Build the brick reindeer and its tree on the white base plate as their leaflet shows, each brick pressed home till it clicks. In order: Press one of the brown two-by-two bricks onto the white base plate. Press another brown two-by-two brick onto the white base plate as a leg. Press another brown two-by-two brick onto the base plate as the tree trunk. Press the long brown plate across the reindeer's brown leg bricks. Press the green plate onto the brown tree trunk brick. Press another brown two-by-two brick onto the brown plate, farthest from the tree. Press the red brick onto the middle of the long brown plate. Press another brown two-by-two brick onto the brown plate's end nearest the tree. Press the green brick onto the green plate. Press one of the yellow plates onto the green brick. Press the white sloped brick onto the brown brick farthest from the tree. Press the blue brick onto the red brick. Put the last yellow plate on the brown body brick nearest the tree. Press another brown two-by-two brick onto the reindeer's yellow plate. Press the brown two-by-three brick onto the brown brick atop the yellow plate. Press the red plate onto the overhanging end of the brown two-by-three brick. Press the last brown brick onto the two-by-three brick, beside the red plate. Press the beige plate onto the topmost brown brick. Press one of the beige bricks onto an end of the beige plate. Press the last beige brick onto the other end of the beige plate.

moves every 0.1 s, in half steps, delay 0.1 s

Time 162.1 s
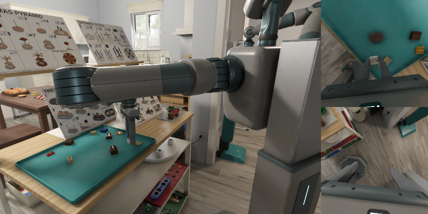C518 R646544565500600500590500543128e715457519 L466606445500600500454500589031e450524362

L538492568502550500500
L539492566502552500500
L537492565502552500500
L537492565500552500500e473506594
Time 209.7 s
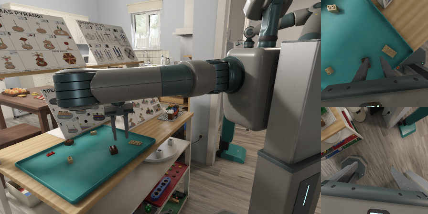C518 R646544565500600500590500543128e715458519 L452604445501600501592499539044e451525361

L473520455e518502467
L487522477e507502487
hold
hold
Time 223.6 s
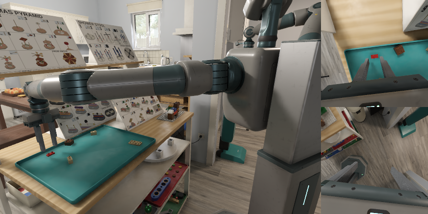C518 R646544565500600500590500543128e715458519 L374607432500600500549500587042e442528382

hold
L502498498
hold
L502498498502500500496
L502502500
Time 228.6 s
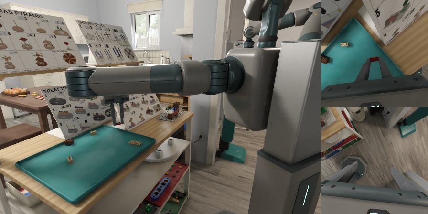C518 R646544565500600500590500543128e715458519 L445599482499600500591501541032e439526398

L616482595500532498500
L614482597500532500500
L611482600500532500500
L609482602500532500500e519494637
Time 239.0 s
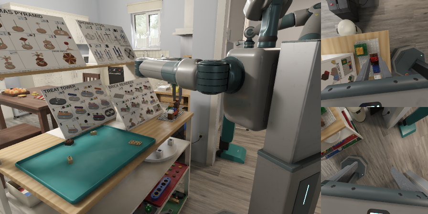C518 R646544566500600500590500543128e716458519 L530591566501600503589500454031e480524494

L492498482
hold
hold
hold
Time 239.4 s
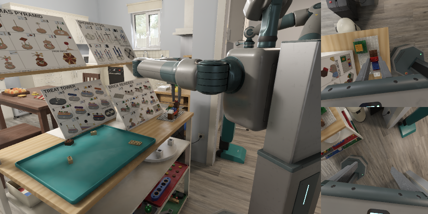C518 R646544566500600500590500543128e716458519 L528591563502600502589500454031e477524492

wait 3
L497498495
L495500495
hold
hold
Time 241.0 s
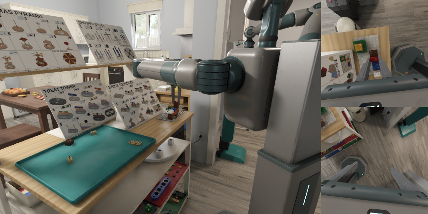C518 R646544565500600500590500543128e715458519 L528592562501600502589500454031e477524492

L500512500500500500500
L500500498
L500494498
L500490498
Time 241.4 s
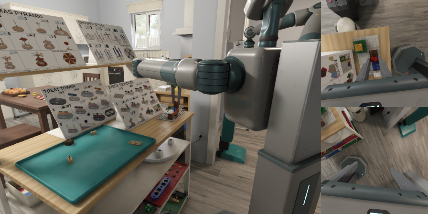C518 R646545565500600500590500543128e715458519 L528592563501600503589500454031e477524492

L500488498
hold
hold
hold
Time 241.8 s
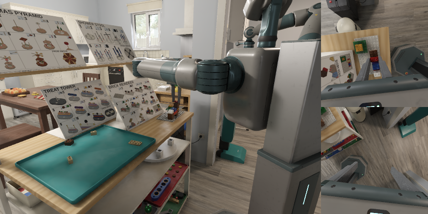C518 R646544566500600500590500543128e716458519 L528591563501600503589500454031e477523492

L498498498
hold
L503498505
L510500519
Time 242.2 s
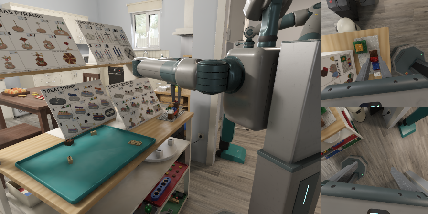C518 R646544566500600500590500543128e716458519 L528591563501600503589500454031e477523492

L516502528502500498500
L516504528
L512504521
hold
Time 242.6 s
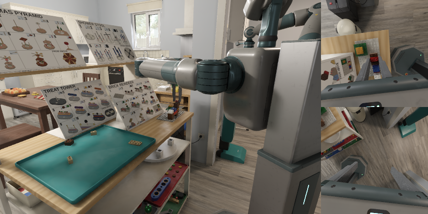C518 R646544566500600500590500543128e716458519 L530591567502600503589500454031e480524495

hold
hold
hold
hold
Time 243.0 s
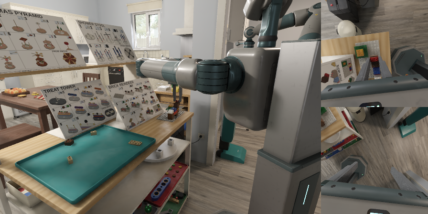C518 R646544566500600500590500543128e716458519 L531592568502600503589500454031e481524496

L500500500
L500502500
hold
hold
hold
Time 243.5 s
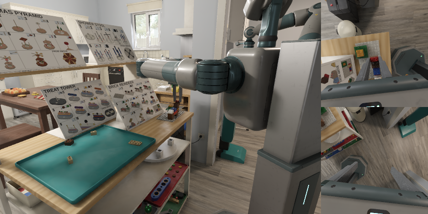C518 R646544566500600500590500543128e716458519 L531592569502600503589500454031e481524496

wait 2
L498500498
L498502498
L498506498
L501508496
L501508496
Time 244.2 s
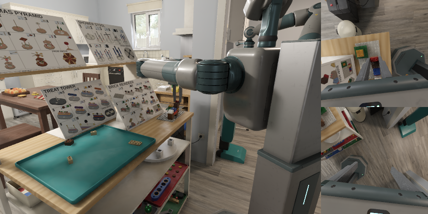C518 R646544566500600500590500543128e716458519 L531593569502600503589500454031e481525496

L499508496
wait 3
L499506496
L499508496
hold
L497510493
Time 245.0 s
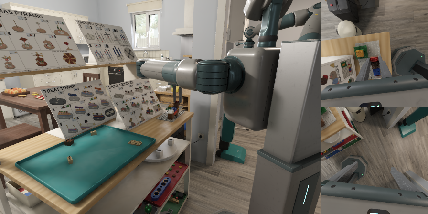C518 R646544565500600500590500543128e716458519 L531594569502600504589500454031e481525496

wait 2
L499506496
L499502496
L499500496
L499498496
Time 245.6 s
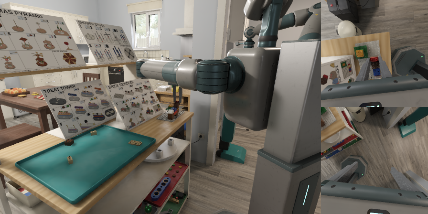C518 R646545565500600500590500543128e715458519 L531594568502600504589500454031e481525496

hold
hold
L498498498500500500511
L500498498
hold
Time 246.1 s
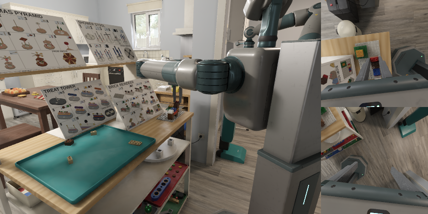C518 R646544566500600500590500543128e716458519 L531594568502600504589500454043e481525496

hold
L497486493
L492468488
L479460467500504500500e476472480
Re495498505 L457470433500512500500
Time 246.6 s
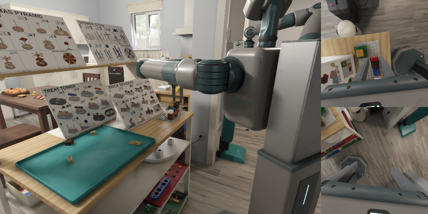C518 R646545566500600500590500543128e716458519 L531592568502600504589500454042e481525495

L438484402500520502500
L423492383498526500500
L417498373498528500500
L416500371498528500500
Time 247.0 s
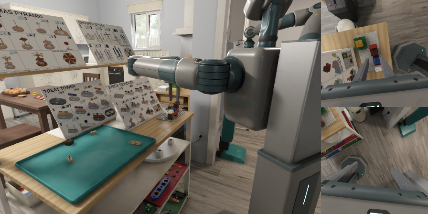C518 R646544566500600500590500543128e715458519 L523588556501600504584501446042e470521486

L414500370498528502500
L411502374498528502500
L406504377498528502500
L399506383498528500500
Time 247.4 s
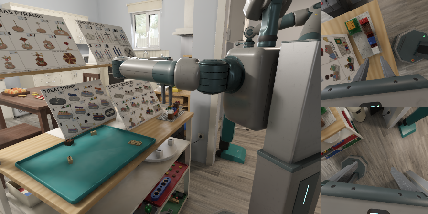C518 R646544566500600500590500543128e716458519 L509588536501600503575501434042e455522467

L391508390496528499500
L385510397496528499500e451506370
L382512404498528502500e459506372
L376514411498528502500e466506374
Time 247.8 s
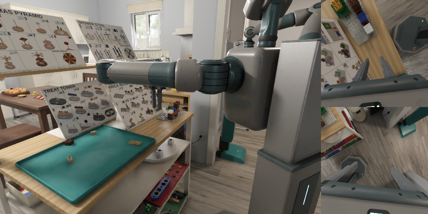C518 R646544565500600500590500543128e716458519 L492590518502600502564500423042e445524445

L372514419500528502500e474508377
L369516424498528502500e480508385
L369518426500526502500e487508393
L369518426500526502500e491506400
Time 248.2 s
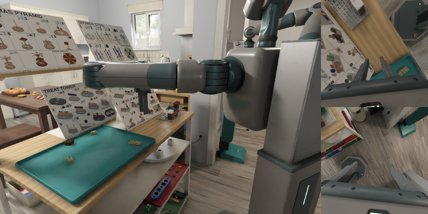C518 R646544565500600500590500543128e715458519 L472592505502600502551500414042e440525425

L369518426500528502500
L368516428500528502500
L368516428500528502500
L368516428500528502500
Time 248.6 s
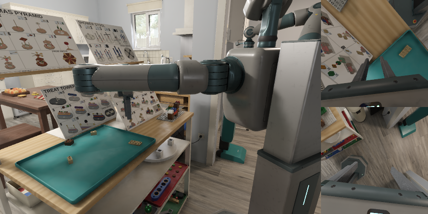C518 R646544565500600500590500543128e715458519 L451595493502600501537500407042e439526408

L369516426499528504500
L369518426499528504500
L368516428499528504500
L368516428500528502500
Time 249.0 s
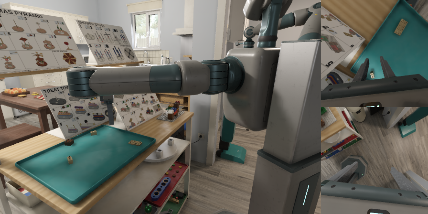C518 R646544565500600500590500543128e715458519 L430598482502600500522500403042e440527397

L368516428500528502500e502496474
L368516428502528502500
L370516430501526504500
L376516432499526504500
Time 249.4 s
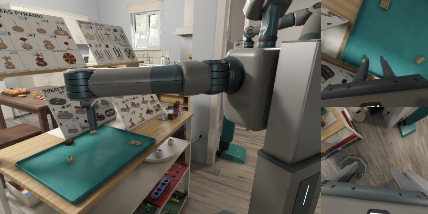C518 R646544565500600500590500543128e715458519 L409601471502600500507500400042e440527392

L387514436499524504500
L401512446499522504500
L425514459499516504500
L452520475
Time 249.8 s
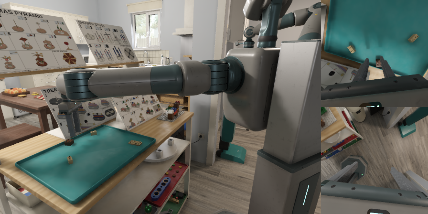C518 R646544565500600500590500543128e715458519 L390604460501600500493500400042e440528393

L476522487500504502500
hold
hold
hold
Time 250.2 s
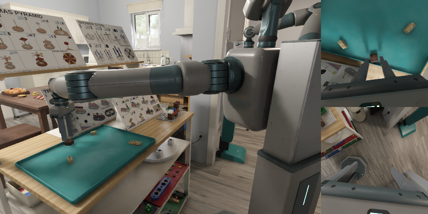C518 R646544565500600500590500543128e715458519 L383608457501600500489500401042e440529395

L502498500
hold
L502498500500500500497
L502502498
L502506498
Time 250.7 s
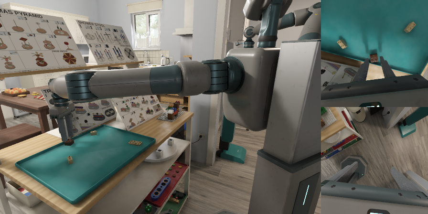C518 R646544565500600500590500543128e715458519 L383608457500600500489500401039e440529395

L502514498
L502520498
L502524498
L502524500
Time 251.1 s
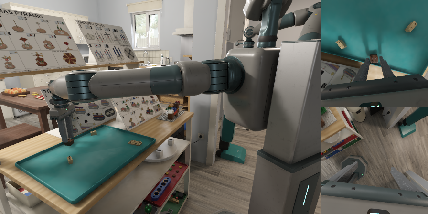C518 R646544565500600500590500543128e715458519 L383610457500600500489500401039e440530395

L502520500
L502516498
L502510498
hold
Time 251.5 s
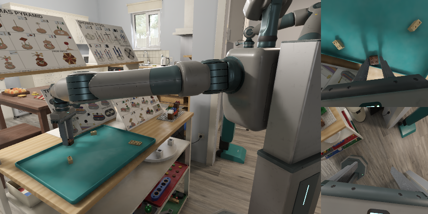C518 R646544565500600500590500543128e715458519 L383614457501600500489500401039e440531396

hold
hold
L502496498
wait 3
L504494501
L506494501
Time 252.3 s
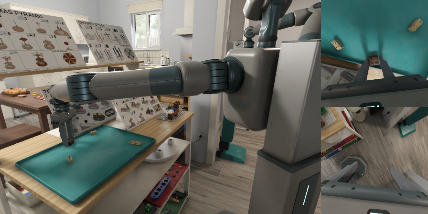C518 R646544565500600500590500543128e715458519 L383615457500600500489500401039e440531396

hold
hold
L502498498502502500500
hold
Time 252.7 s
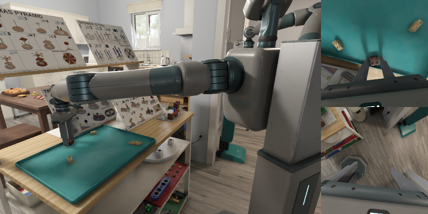C518 R646544565500600500590500543128e715458519 L383615457500600500489500401039e440531396

L502498498
L502496498500500500461
hold
hold
